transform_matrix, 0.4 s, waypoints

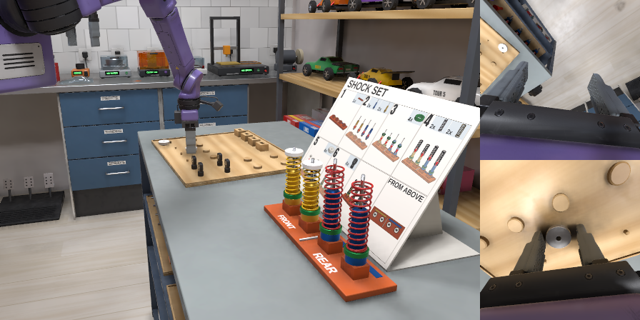R 557 -189 843, 0 0 -100, -80 -61 0, 50. L 490 166 1153, 0 0 -100, 0 100 0, 94. Base. Camera -474 -966 1220, 82 48 -31, 50 -86 0
right matrix: 0.606 -0.796 0.002 0.557 -0.796 -0.606 0.001 -0.189 0.000 -0.003 -1.000 0.843; gripper: 0.050
left matrix: -1.000 0.000 0.000 0.490 0.000 1.000 0.000 0.166 0.000 0.000 -1.000 1.153; gripper: 0.094
base: 0.000 0.000 0.000

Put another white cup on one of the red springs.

right matrix: 0.605 -0.796 0.003 0.557 -0.796 -0.605 0.002 -0.189 0.001 -0.004 -1.000 0.843; gripper: 0.010
left matrix: -1.000 0.001 0.000 0.490 0.001 1.000 0.000 0.166 0.000 0.000 -1.000 1.153
